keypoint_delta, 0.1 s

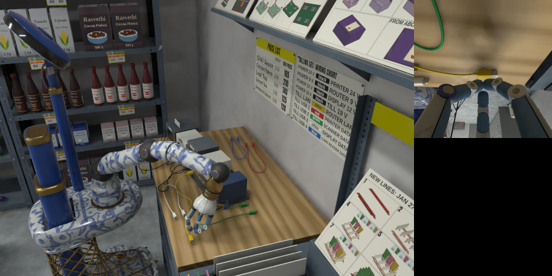R -60 885 952, -38 92 -13, -15 -20 -97, 6, tips 0 -7 145, 7 5 146, -15 9 147. Base. Camera 1790, -1 46 89, 100 2 0

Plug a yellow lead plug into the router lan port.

R501510499501501505500500497t500499501i499500500m500500500 B500500500
